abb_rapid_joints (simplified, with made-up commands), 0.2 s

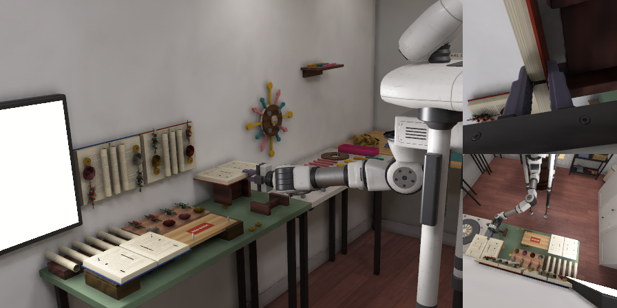R joints -15 82 108 75 13 -63 159, 1005 -225 127, 100 0 -2, -2 -1 -100, 18. Torso joints 549. Base. Camera -254 1291 723, 64 -73 -25, -76 -65 -5
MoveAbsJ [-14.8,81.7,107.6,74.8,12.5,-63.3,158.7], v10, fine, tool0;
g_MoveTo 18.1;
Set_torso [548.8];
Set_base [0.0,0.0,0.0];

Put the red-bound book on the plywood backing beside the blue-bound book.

MoveAbsJ [-14.9,81.7,107.7,75.1,13.7,-63.9,158.2], v20, fine, tool0;
g_MoveTo 0.0;
Set_base [0.2,0.2,0.0];
